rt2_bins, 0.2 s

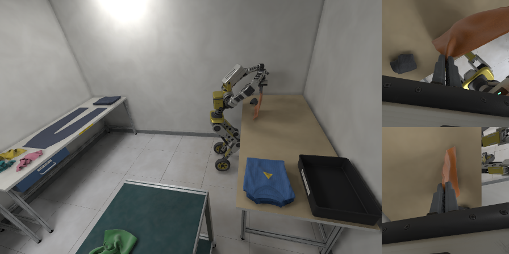R 366 -182 1131, 0 0 -100, -98 21 0, 3. L 412 34 1114, -6 -25 -97, -78 -59 20, 4. Base. Camera -172 -1970 1913, -11 84 -54, 99 5 -13

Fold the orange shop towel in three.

0 138 125 120 128 128 128 254 138 126 120 128 127 129 251 128 128 128
